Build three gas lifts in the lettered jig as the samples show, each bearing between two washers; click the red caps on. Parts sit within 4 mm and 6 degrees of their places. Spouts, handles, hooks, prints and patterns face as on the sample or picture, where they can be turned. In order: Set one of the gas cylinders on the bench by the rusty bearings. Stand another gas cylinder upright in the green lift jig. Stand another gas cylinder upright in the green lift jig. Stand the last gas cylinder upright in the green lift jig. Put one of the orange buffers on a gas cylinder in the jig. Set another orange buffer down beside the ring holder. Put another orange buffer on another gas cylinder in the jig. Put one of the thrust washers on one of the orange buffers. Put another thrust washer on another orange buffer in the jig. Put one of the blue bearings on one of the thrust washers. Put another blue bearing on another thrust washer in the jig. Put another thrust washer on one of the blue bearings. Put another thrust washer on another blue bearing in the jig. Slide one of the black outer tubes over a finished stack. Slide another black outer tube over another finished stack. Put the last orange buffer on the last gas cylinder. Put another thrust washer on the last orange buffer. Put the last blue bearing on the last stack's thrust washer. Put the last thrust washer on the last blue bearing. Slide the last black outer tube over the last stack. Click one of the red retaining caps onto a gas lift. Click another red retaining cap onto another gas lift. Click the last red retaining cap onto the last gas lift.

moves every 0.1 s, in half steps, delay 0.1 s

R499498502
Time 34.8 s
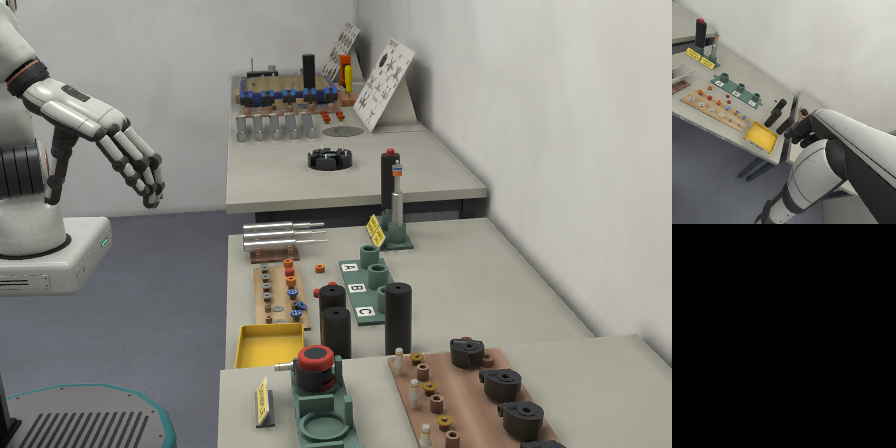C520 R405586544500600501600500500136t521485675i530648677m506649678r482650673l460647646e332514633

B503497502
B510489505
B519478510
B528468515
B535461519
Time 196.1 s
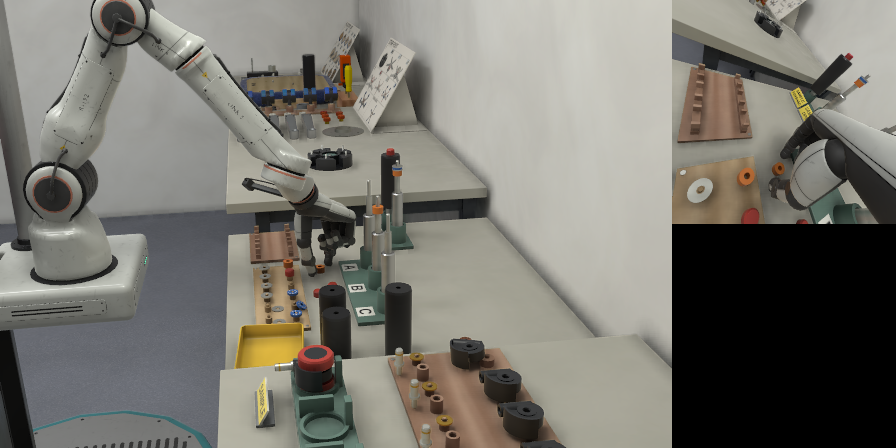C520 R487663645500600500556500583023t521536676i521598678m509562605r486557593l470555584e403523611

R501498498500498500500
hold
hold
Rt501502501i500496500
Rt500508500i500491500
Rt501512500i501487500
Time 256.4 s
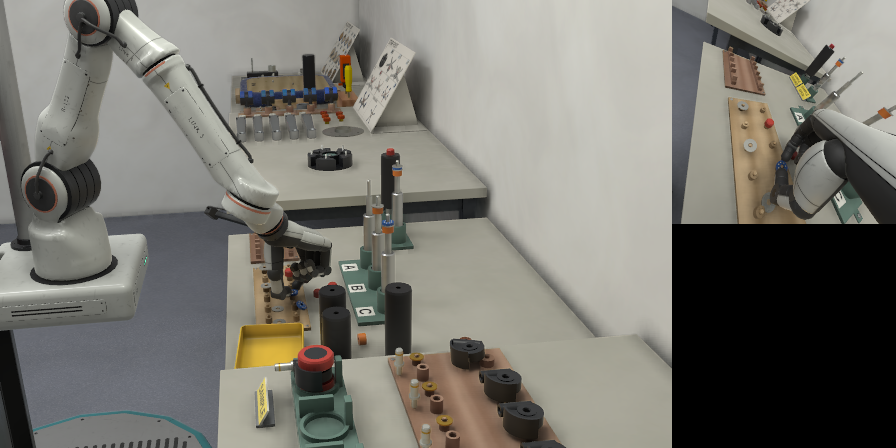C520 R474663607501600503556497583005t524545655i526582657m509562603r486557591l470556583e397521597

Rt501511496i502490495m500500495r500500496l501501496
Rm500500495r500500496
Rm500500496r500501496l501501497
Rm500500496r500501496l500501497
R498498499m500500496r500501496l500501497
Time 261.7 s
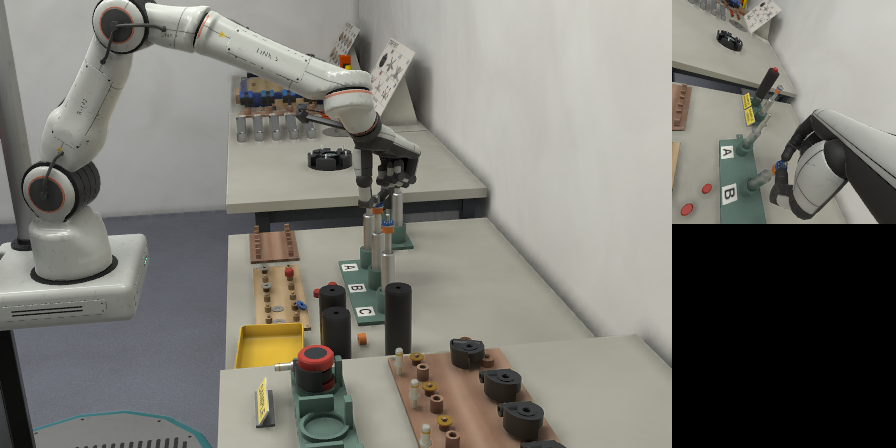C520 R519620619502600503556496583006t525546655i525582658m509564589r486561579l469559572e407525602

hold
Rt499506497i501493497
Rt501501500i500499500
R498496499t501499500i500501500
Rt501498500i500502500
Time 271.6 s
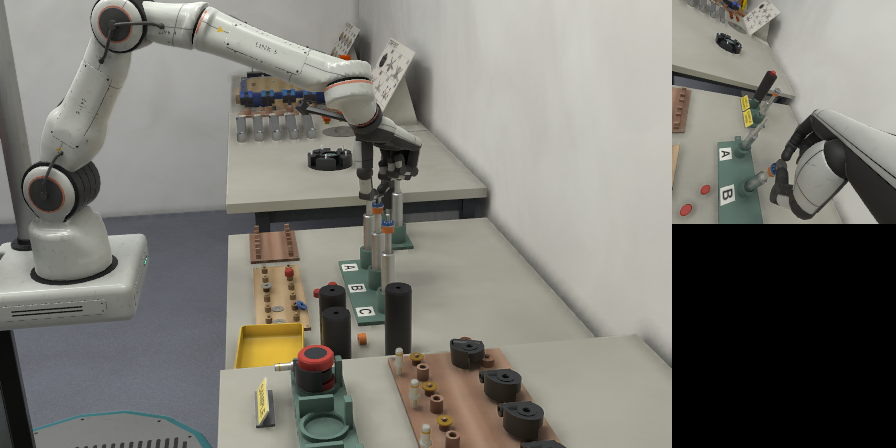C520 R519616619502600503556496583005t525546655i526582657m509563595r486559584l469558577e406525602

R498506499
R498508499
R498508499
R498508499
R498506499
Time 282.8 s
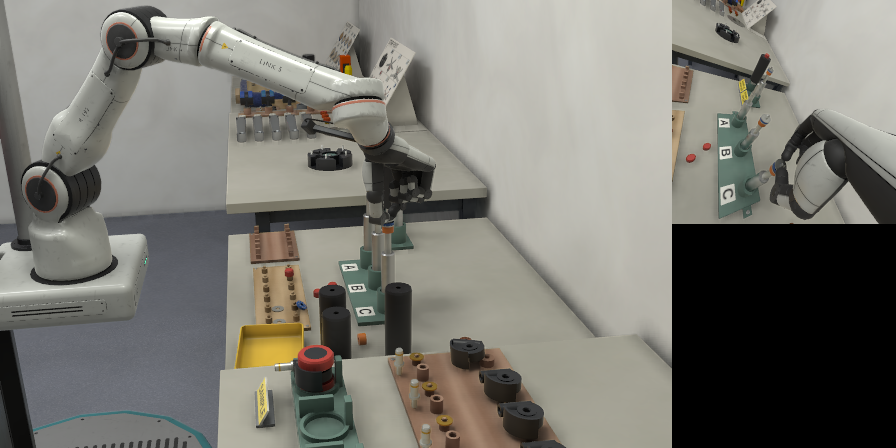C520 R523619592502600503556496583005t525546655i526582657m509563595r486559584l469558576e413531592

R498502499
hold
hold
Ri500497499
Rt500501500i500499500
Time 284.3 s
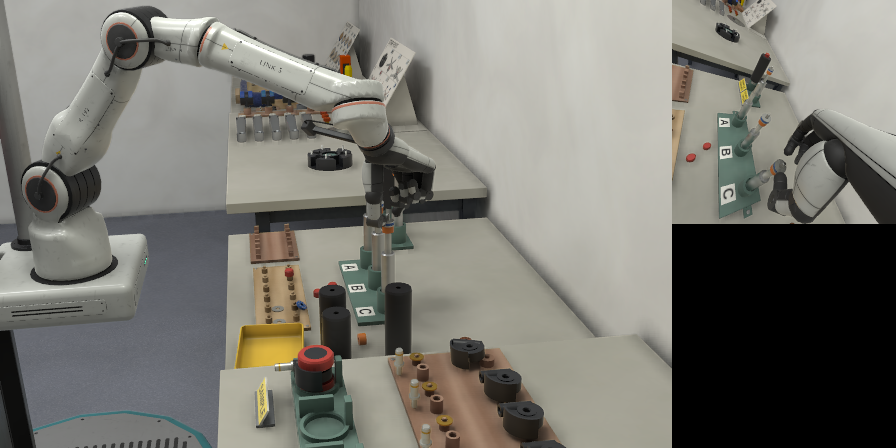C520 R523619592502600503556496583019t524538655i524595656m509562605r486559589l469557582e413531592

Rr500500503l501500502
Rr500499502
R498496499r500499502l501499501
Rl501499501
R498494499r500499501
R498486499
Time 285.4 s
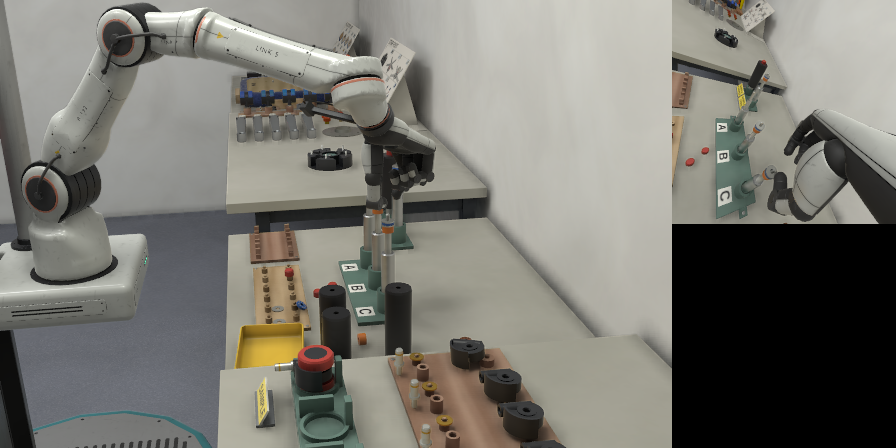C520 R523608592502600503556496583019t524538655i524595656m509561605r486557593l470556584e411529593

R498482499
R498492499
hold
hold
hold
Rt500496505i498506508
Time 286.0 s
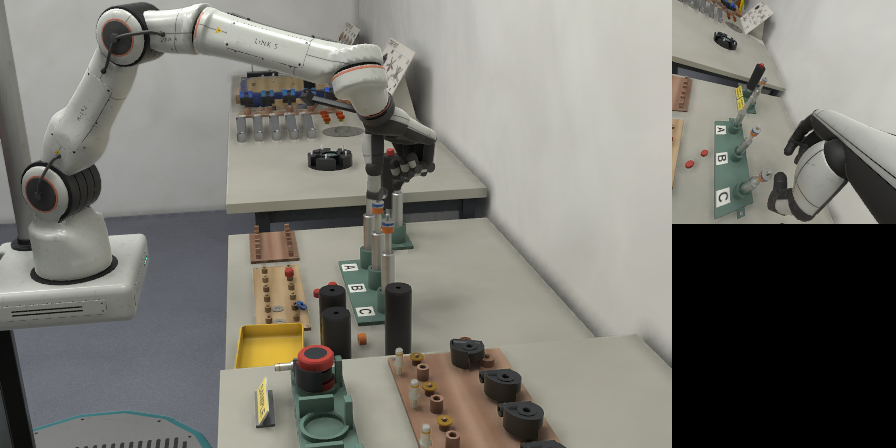C520 R523606592502600503556496583019t524538655i524595656m509561605r486557593l470556584e411529593

Rt500482517i497522519
Rt501465521i497541520
Rt500456515i499540512
Rt498464504i500529501
Rt497480498i501513498
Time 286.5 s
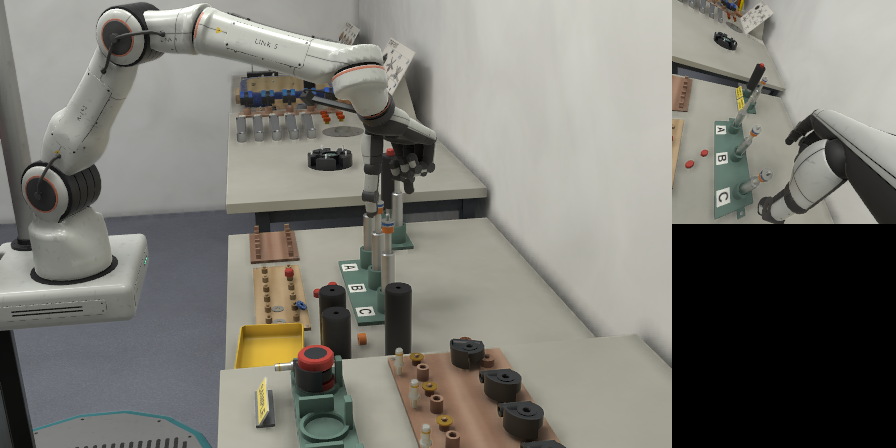C520 R523606592502600503556496583090t524491677i521643677m509561605r486557593l470556584e411529593

hold
hold
R497502487t499506501i500497501
R498506468t499512501i499492502
R501512446498500501500t500516501i500489502
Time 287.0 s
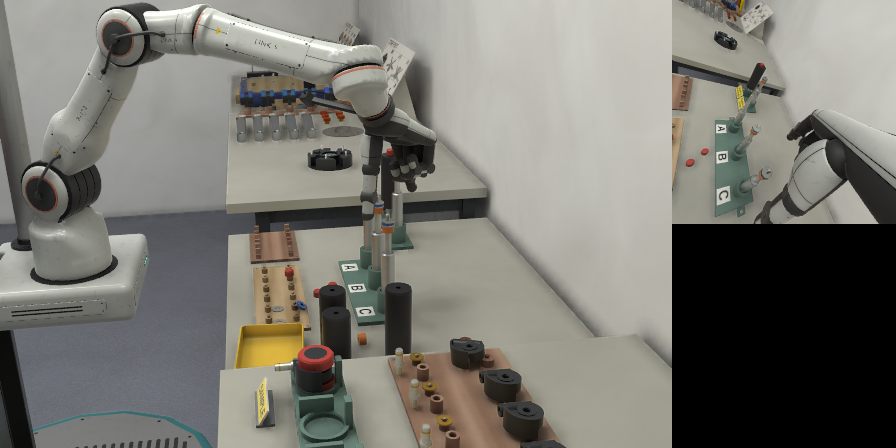C520 R523607589502600503556496583091t522491676i521645677m509562605r486557593l470556584e412530591

R501518432t500513500i500489501
R500522419t500512500i500489500
R500522411498500501500t500513500i500489500
R501522409t500515500i500489500
R502522411498500501500t500513500i500489500
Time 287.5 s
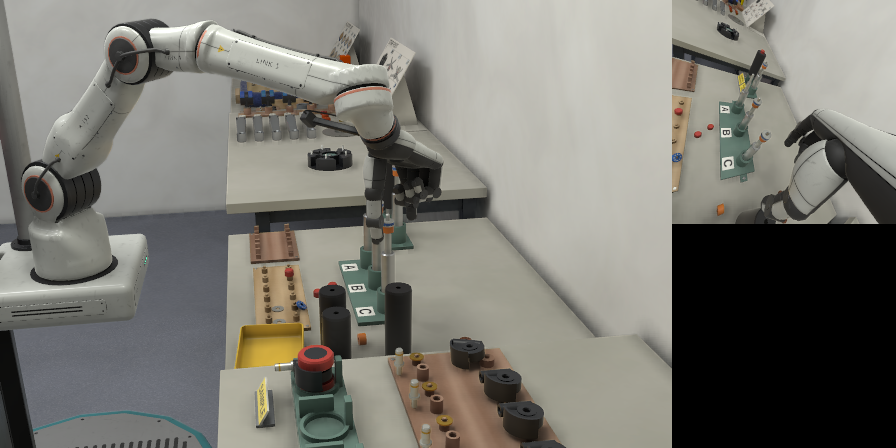C520 R524612566501600502556498583060t522513677i521626678m509562605r486557593l470556584e418538581

R502526419498500501500t500510500i500489500
R500530434t500502500i500489500
R498532464t500501500i500490500
R499526487t500502500i500495500
R500514500i500497500
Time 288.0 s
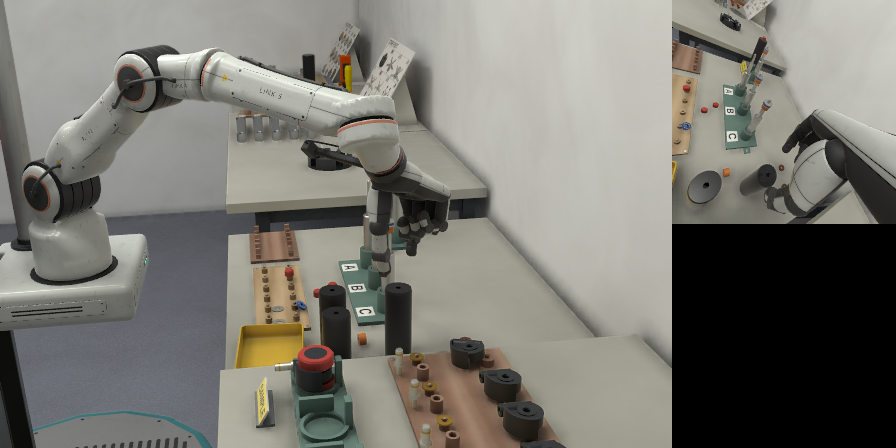C520 R524621552500600501556499583044t522521677i521611678m509562605r486557593l470556584e422546574

Rt500501500i500497500
R497498503498500499500t500506499i501491499m500500498r500500498l500500498
Rt500501500i500500499m500500501r500500501l501500500
Ri500502500r500500501l500500501
hold
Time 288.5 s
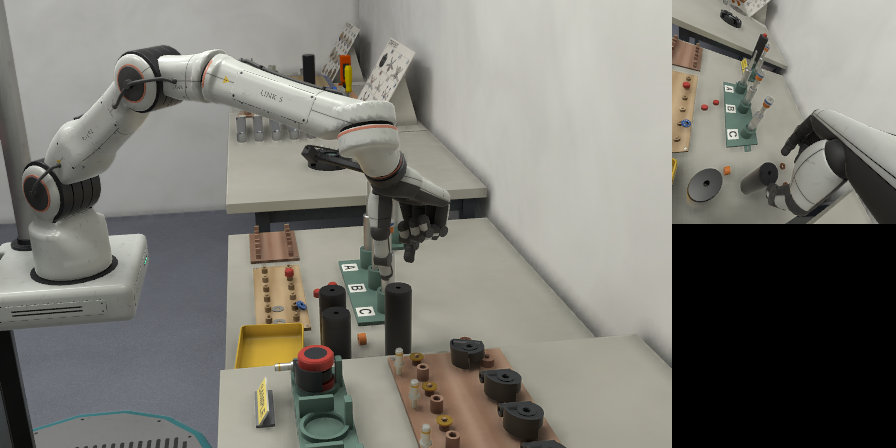C520 R524621552500600500556500583039t522524676i522608678m509561605r486557594l470556584e422545574

hold
hold
R497496503
hold
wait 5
R498512499
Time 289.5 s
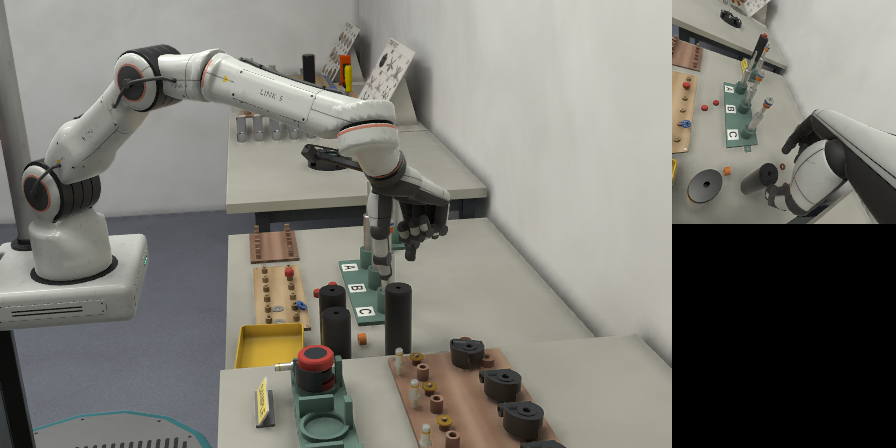C520 R524621552500600500556500583040t522524677i522609678m509561606r486557594l469556585e422545574

R498530499
R498546501
R498552501
R498546501
R498532501
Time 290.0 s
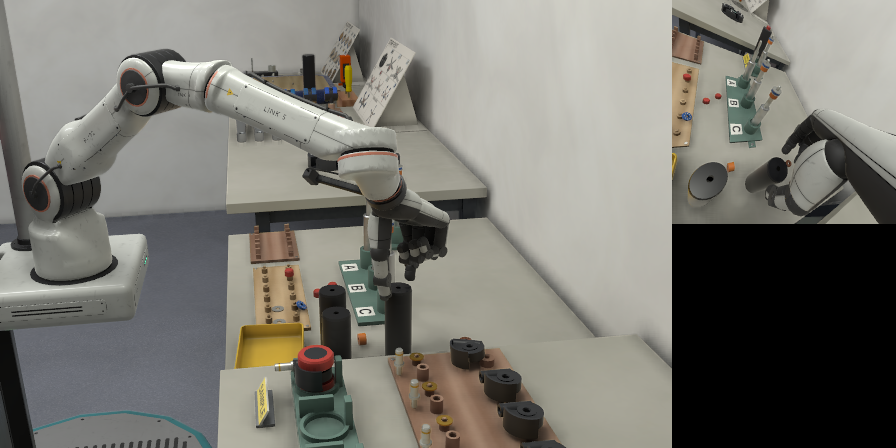C520 R524633552500600500556500583040t522524677i522609678m509561606r486557594l469556585e423547573

R498514501
hold
hold
hold
Rt500504500i500497500
Rt500509500i500491500
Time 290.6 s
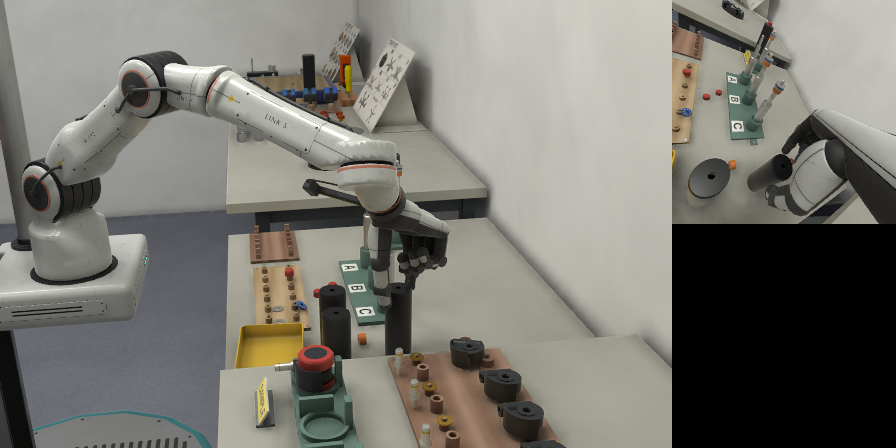C520 R524635552500600500556500583040t522524677i522608678m509561606r486557594l469556585e423548573

Rt500513500i500488500
Rt500512500i500488500
Rt500510500i500489500
Rt500504499i500494499m500500499r500500499l501500499
Rt501513496i502485496m500500496r500500496l501500496
Rt502523493i503477492m500499495
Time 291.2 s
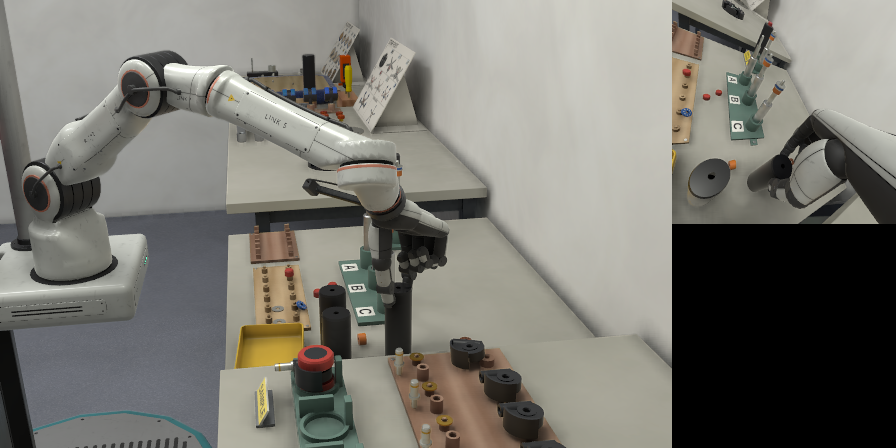C520 R524635552500600500556500583024t522534677i521598679m509561605r486557594l470556584e423548573

Rm500500495r500500496l501501496
Rt502527493i503475493m500500495r500500496l501501496
Rt502526493m500500495r500500496
Rm500500496r500501496l500501497
Rm500500496r500501496l500501497
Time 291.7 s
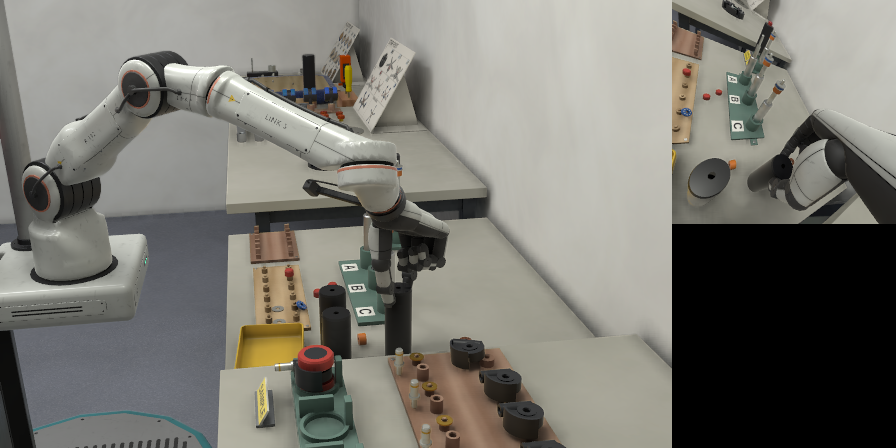C520 R524635552500600500556500583022t522536676i521597678m509561597r486557587l470557578e423548573

Rm500500496r500501496l500501497
Rm500500496r500501496l500501497
R498490501m500501496r499501497l500501497
R498480501
R499458502m500502498r499502498l500501498
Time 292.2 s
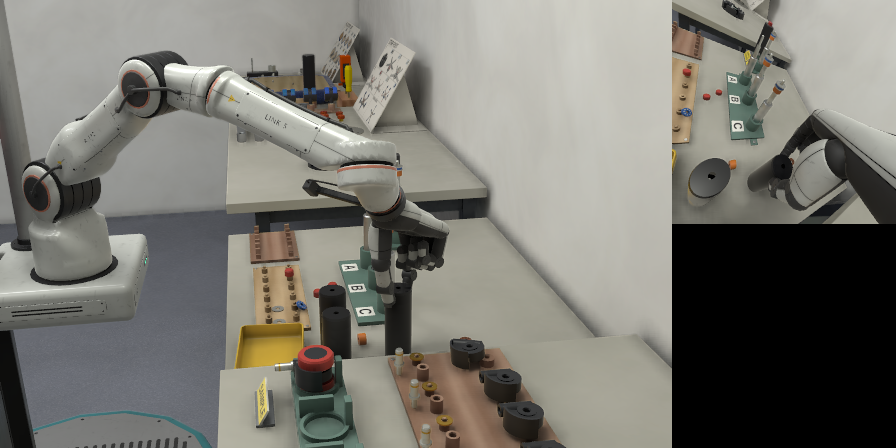C520 R524635552500600500556500583023t522536676i521597678m509562591r486559581l469559573e423547573

R498436506
R498416516
R495402532
R494396542
R493400546
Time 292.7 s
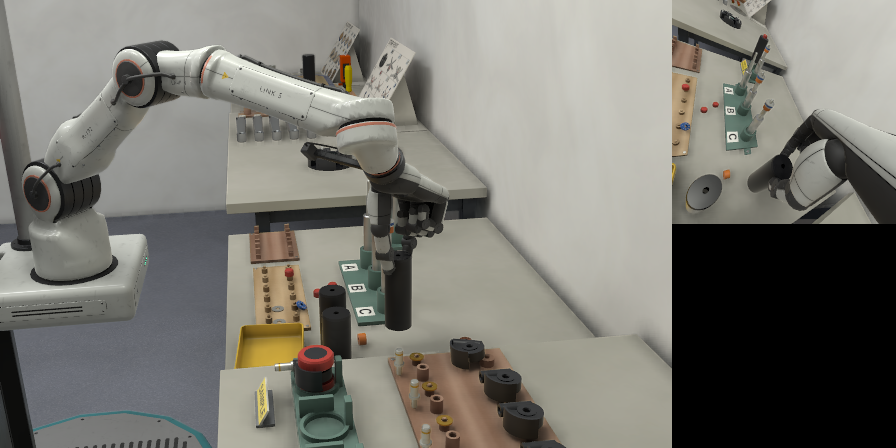C520 R524615557500600500556500583023t522536676i521597678m509564589r485560580l469560572e419541578

R493400546
R495398546
R494404550t501525494r500501499
R491412560
R492422574
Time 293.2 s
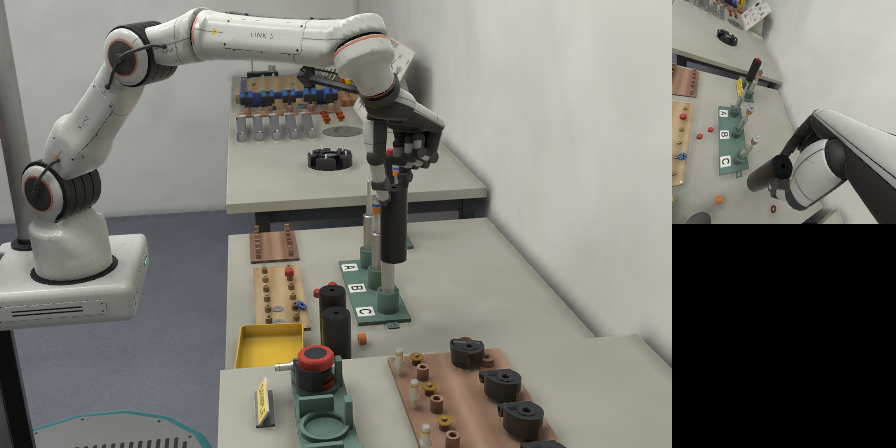C520 R523590570500600500556500583023t522535676i521596678m509564589r486560579l469560572e415534585

R490440589
R489462599
R487474604
R487478604
R487478606
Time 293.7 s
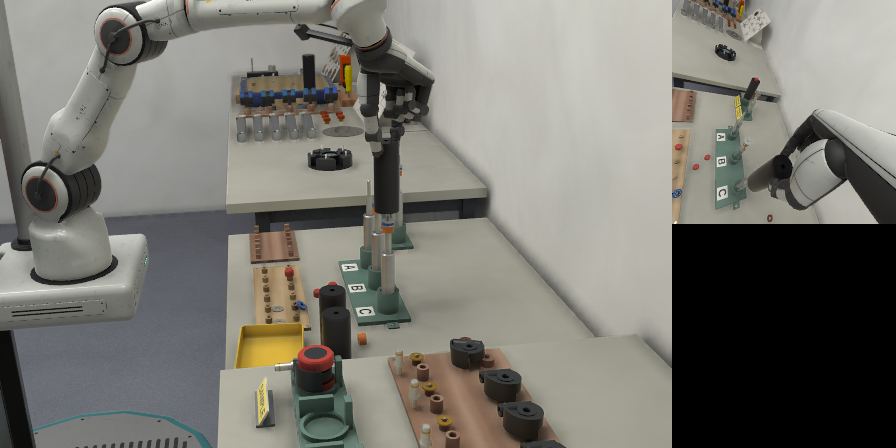C520 R520578595500600500556500583023t521536677i521597678m509564589r486561579l469560572e408526596

R488480601
R489486597
R492498573
R494516538
R495520509
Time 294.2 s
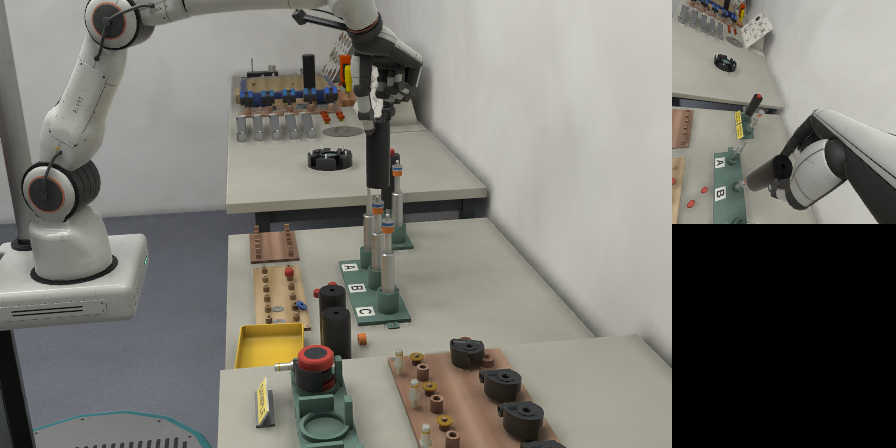C520 R518577619500600499556501583023t522536677i521597678m509564589r486561579l469560572e403523603

R498510499
R499498498
hold
hold
hold
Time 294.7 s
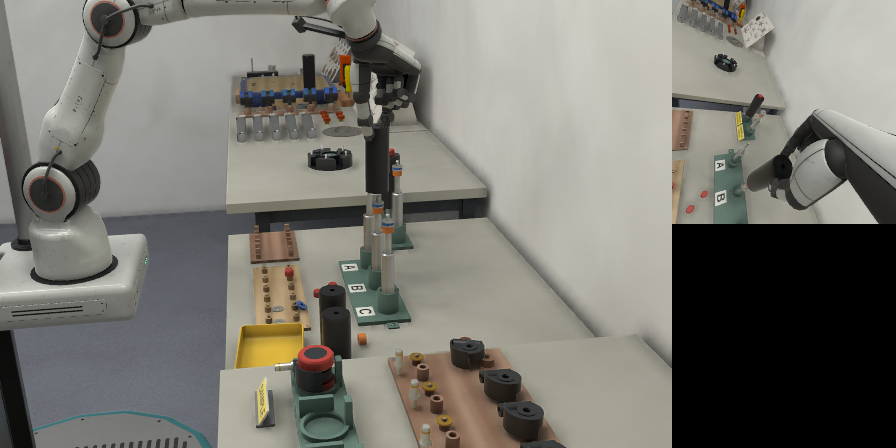C520 R518579619500600500556500583023t521536677i521597678m509564589r486561579l469560572e402523603

hold
R499494498
hold
Rt500525493
R496496499
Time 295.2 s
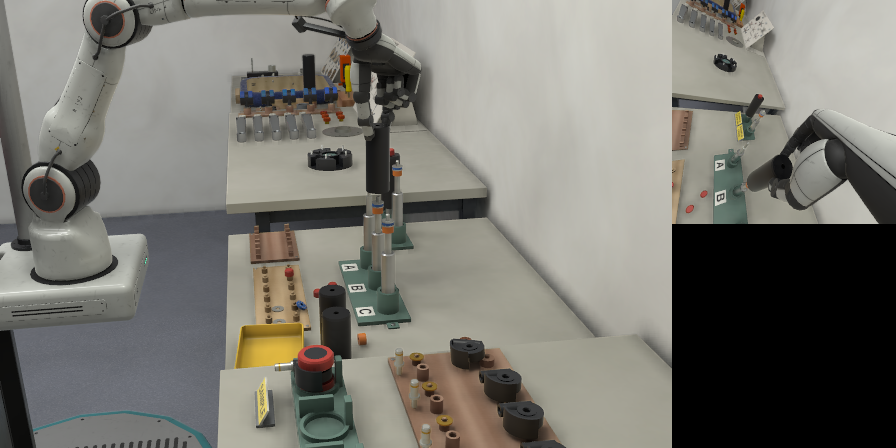C520 R518579619500600500556500583023t521536677i521597678m509564589r486561579l469560572e403523603

hold
hold
hold
hold
hold
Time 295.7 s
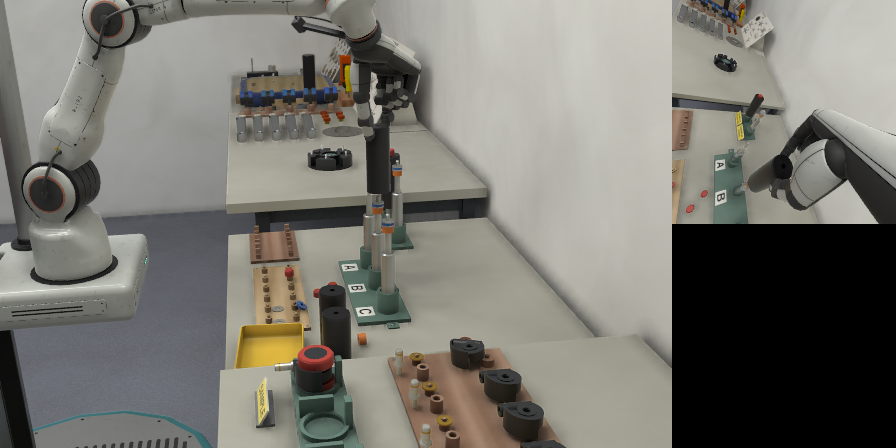C520 R518579619500600500556500583023t520536676i521597678m509564589r486561579l469560572e402523603

R498512501
R496532501
R496554501
R496566501
R498572499
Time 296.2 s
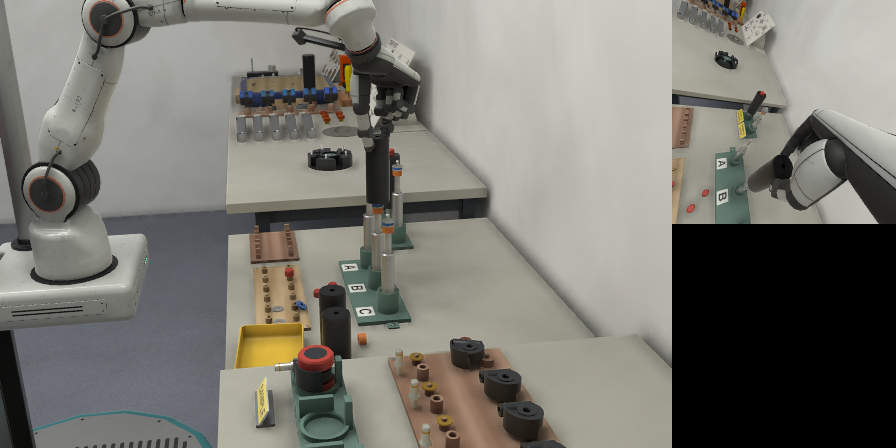C520 R518589619500600500556500583023t520536676i521597678m509564589r486561579l469560572e402522603

R498572499
R498572499
R496568499
R496554499
R498536499
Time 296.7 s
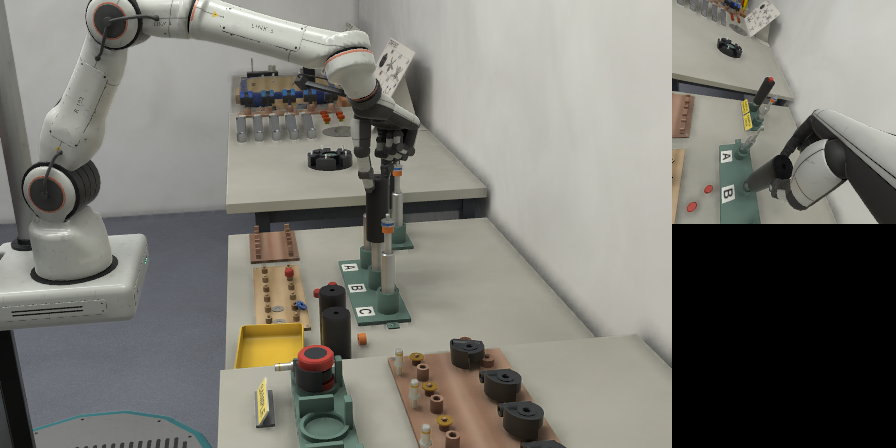C520 R518609619499600500556500583023t520536676i521597678m509564589r486561579l469560572e404524603

R498514499
hold
R498494499
hold
R498496499
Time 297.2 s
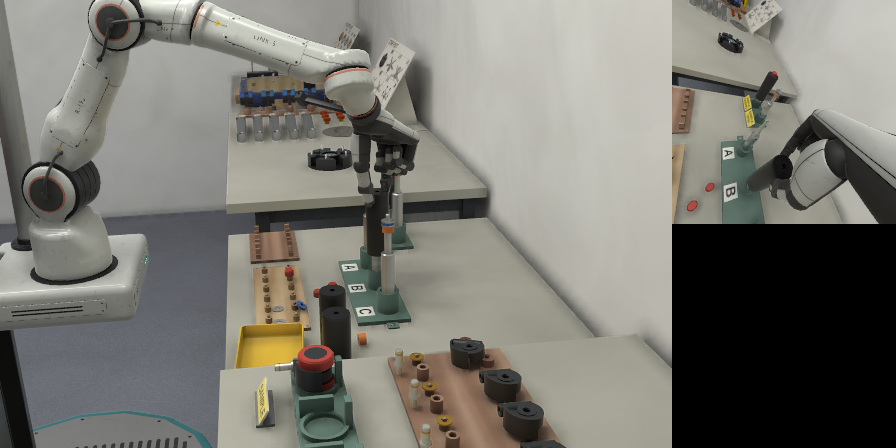C520 R518613619500600500556500583023t520536676i521597678m509564589r486561579l469560572e405524603

R498500499t502525493
R498502499
R498502499
R498500499
R498498499
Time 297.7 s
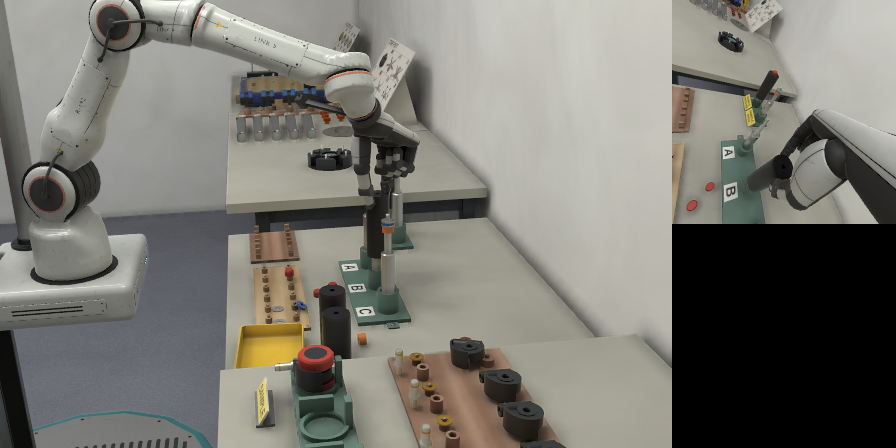C520 R518614619500600500556500583023t520536676i521597678m509564589r486561579l469560572e405524603

R498498499
R498498499
R498500499
R498502499
R498504499
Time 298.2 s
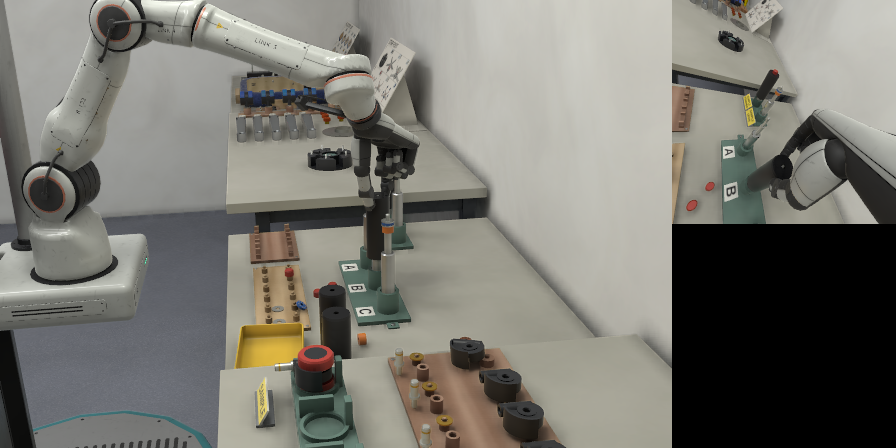C520 R518616619500600500556500583023t520536676i521597678m509564589r486561579l469560572e405524603

R498504499
R498504499
R498504499
R498502499
R496500501
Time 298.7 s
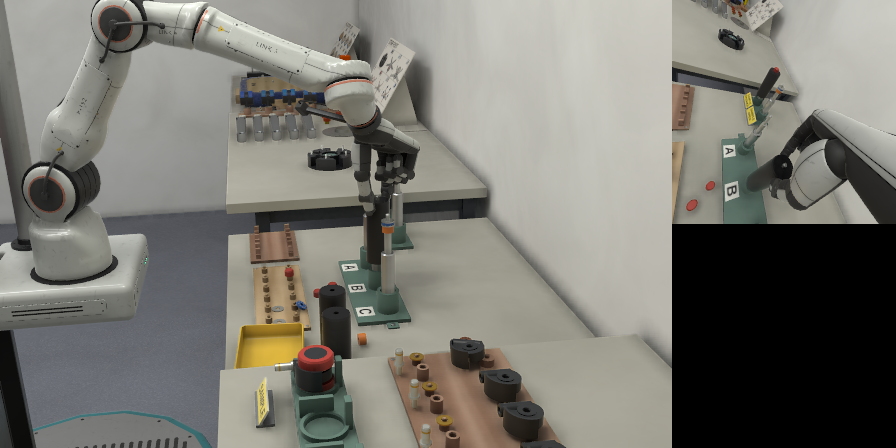C520 R518618619500600500556500583023t520536676i521597678m509564589r486561579l469560572e406525603

Rt503525494
R498496499
hold
hold
hold
hold
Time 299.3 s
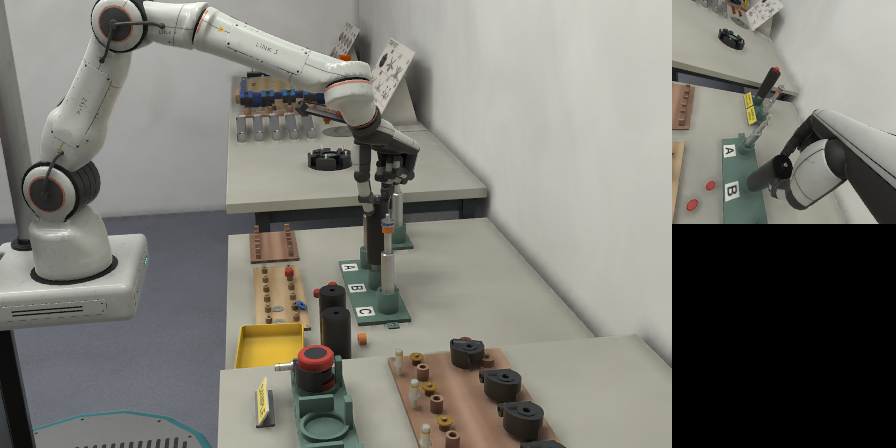C520 R518618619500600500556500583024t521535677i521597678m509564589r486561579l469560572e406524603

hold
R498498499t501519495i503481495
Rt500507499i501493499
R498496499t500499500i500501500
Rt500499500i500501500
Rt500498500i500502500
Rt500498500i500502500
Rt500495500i500505500m500499502r500499502l500499502
Rt500490500i500510500m500499508
Rm500499508r500497509l501497507
Rt500495500m499500509r500498506l501498504
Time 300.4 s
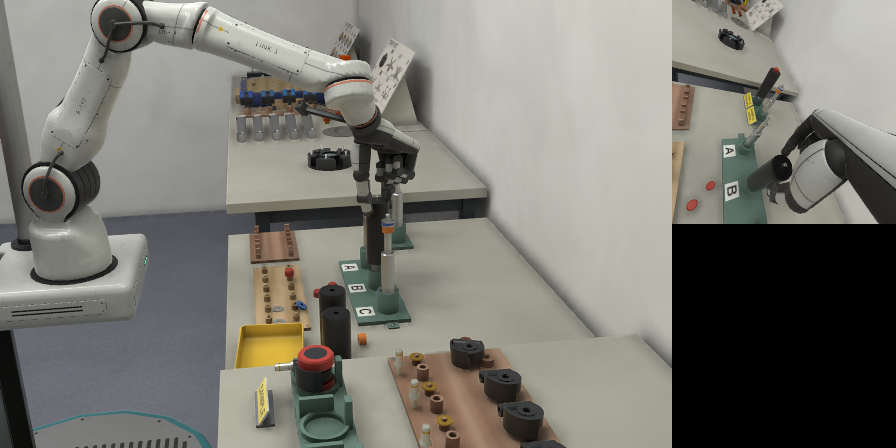C520 R518618619500600500556500583039t521525677i521608678m509562596r486559583l469558575e406524603

Rm499500508l501498508
Rm500500507r500500503
Rl501499506
Rm500500502r500500503l501500503
R498496499r500500503l501500502
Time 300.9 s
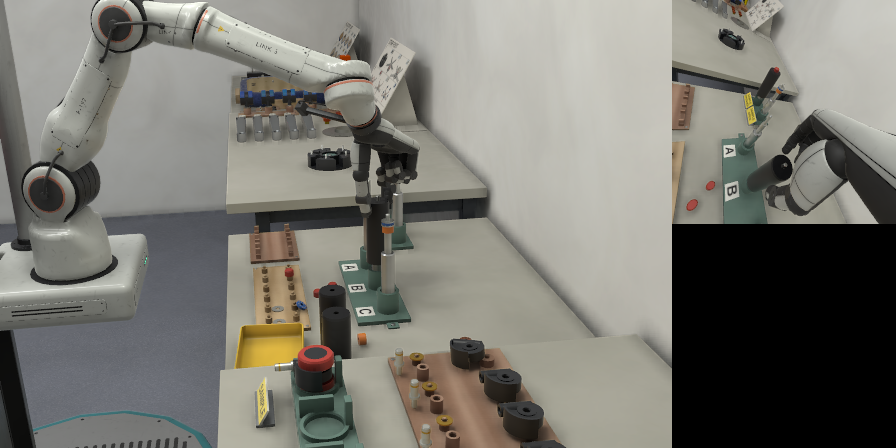C520 R518618619500600500556500583041t521524677i521610678m509562605r486558590l469555584e406524603

R498494499r500500503
R498490499r500500503
R498476499r500499502
R497460497
R491448479
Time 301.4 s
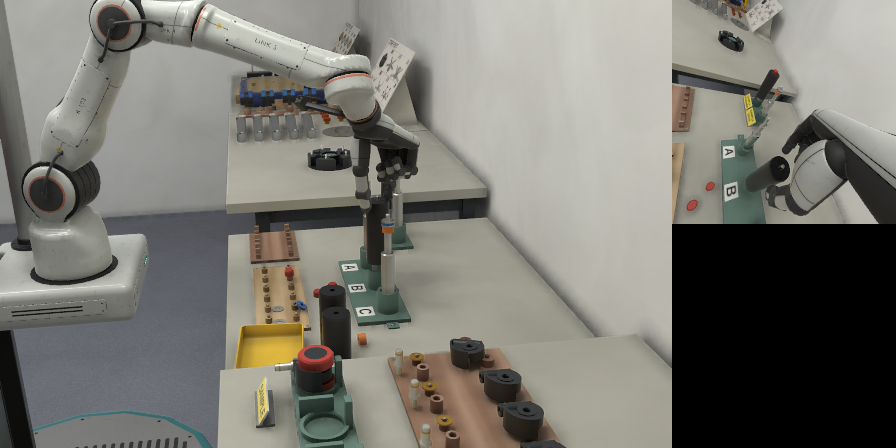C520 R518613619500600500556500583041t521524677i521610678m509562605r486557594l470556585e405524603

R484448454
R475470426
R469498410
R467512402
R465516401
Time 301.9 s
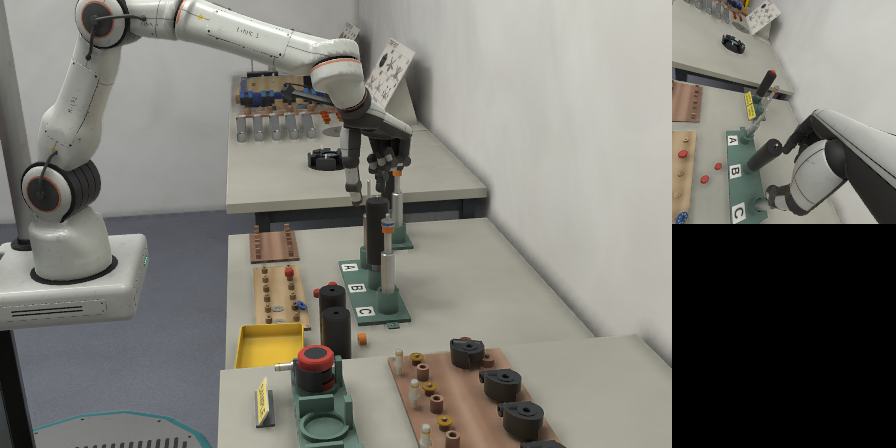C520 R511607599501600500556499583041t521524677i521610678m509562605r486557594l470556585e400522598

R467516403
R467516403
R467516402
R467518402
R467518402
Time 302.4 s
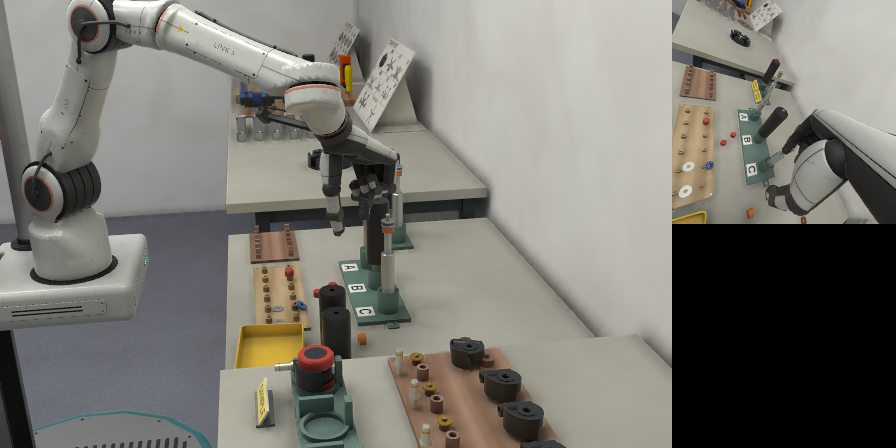C520 R503612572501600501556499583041t521524677i521610678m509562605r486557594l470556585e400524589

R468516406
R469520412
R474524424
R482530453
R493530481
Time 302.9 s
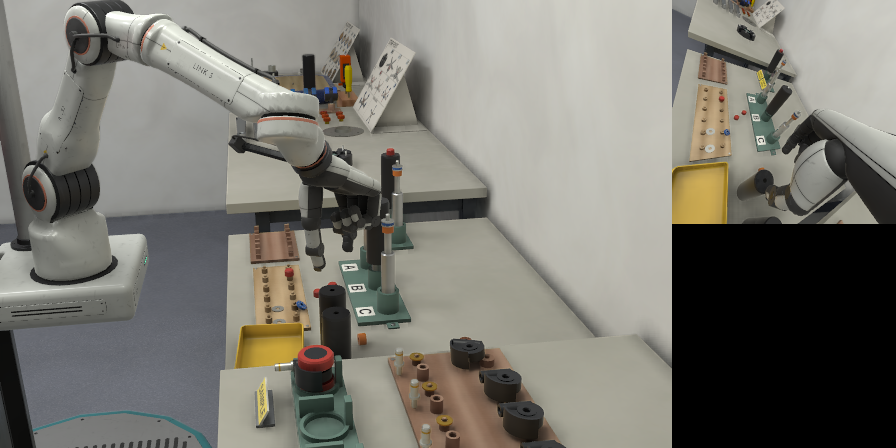C520 R495619551500600501556499583041t521524677i521610678m509562605r486557594l470556585e402527580

R499518498
hold
hold
hold
hold
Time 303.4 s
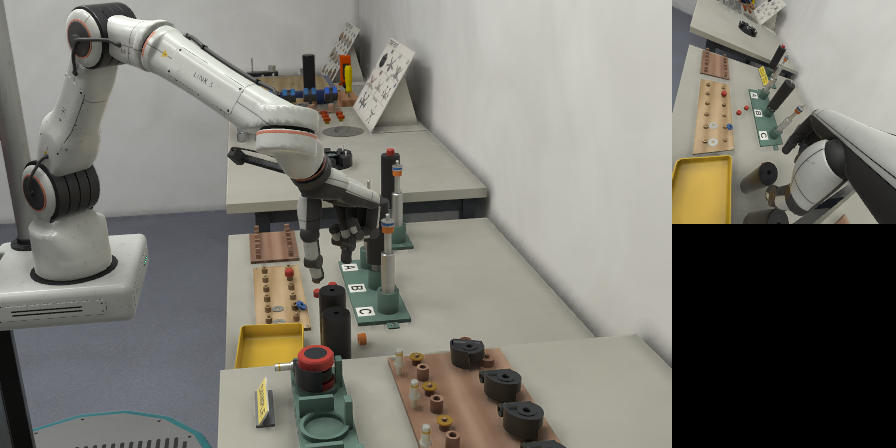C520 R495621551500600500556500583041t521524677i521610678m509562605r486557594l470556585e402528580

R497498503
R499498504
hold
hold
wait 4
R498514501
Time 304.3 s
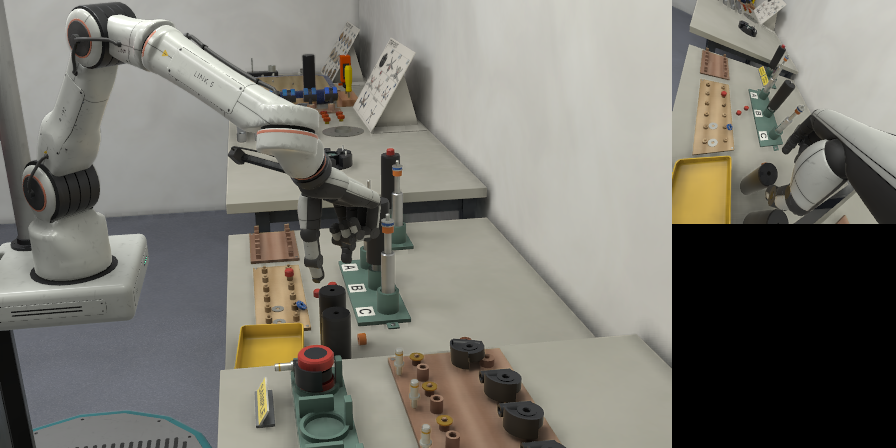C520 R496621551500600500556500583041t521524677i521610678m509562605r486557594l470556585e402528580

R498530501
R496546501
R496552501
R498546501
R498532501
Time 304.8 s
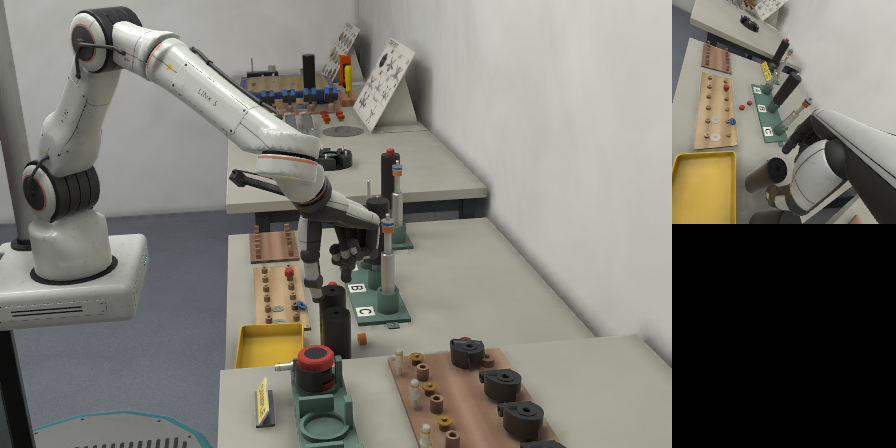C520 R495633551500600500556500583041t521524677i521610678m509562605r486557594l470556585e405530578

R498516501
hold
hold
hold
Rt500507500i500493500
Rt500512500i500487500
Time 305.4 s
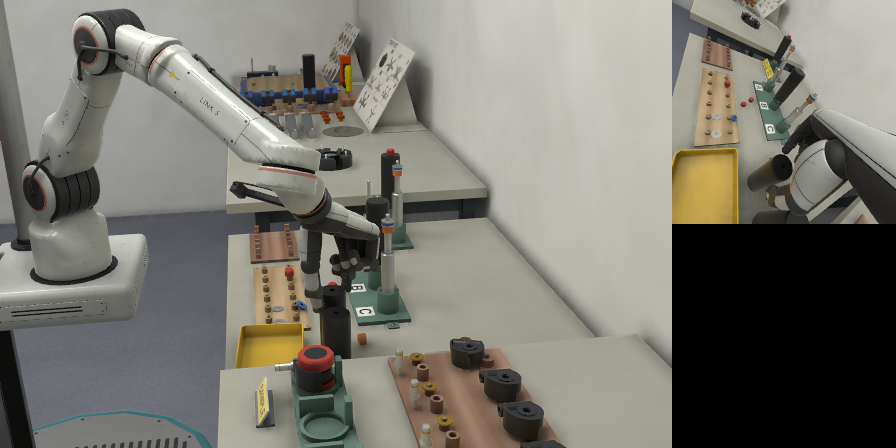C520 R495635551500600500556500583040t521525677i521609678m509562605r486557594l470556585e405530578

Rt500513500i500487500
Rt500512500i500487500
Rt500500499i500497499
Rt501508498i502489497m500500499r500501498l500500499
Rt502517495i503480494m500500495r500500496l501500496
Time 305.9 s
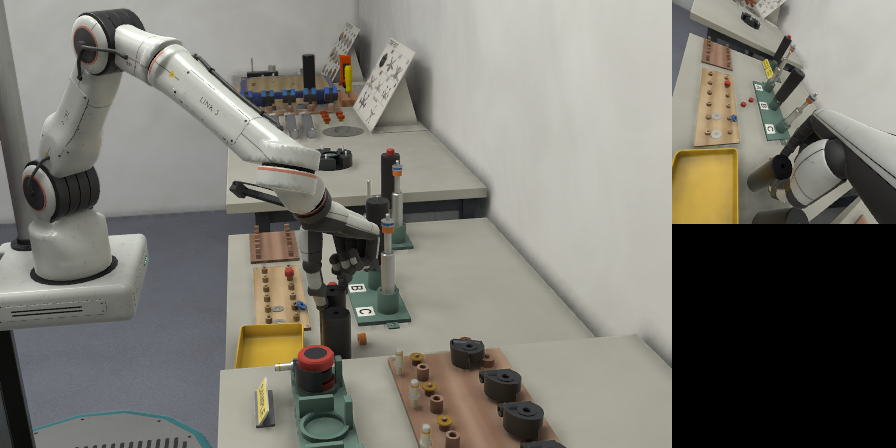C520 R495635551500600500556500583025t521533677i521597678m509562605r486557593l470556584e405530578

Rt503526493i504475493r500500496
Ri503476493m500500495r500500496l501501496
Rm500500496r500500496l501501496
Ri503475493m500500496r500501496
Rm500500496r500501496l500501497
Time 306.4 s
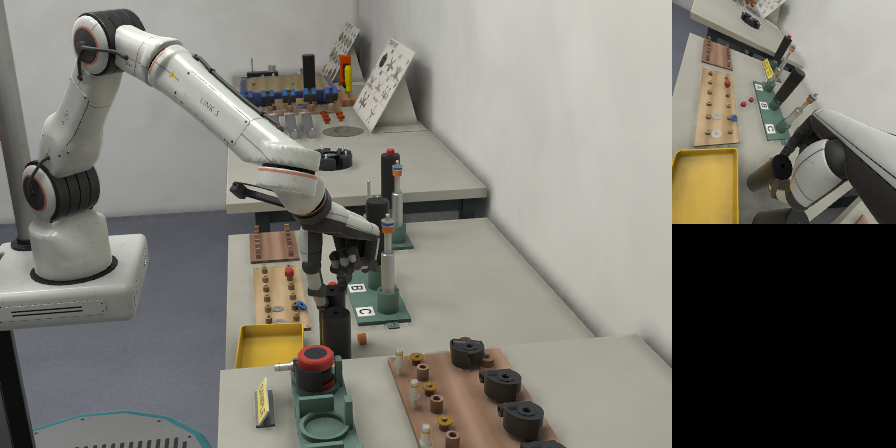C520 R495635551500600500556500583023t521535676i522596678m509562597r486557586l470557578e405530577

Rm500500496r500501496l500501497
R500490500m500500496r499501496l500501497
R498480499m500500496r499501496l500501497
R499460502m500501496l500501497
R502440507
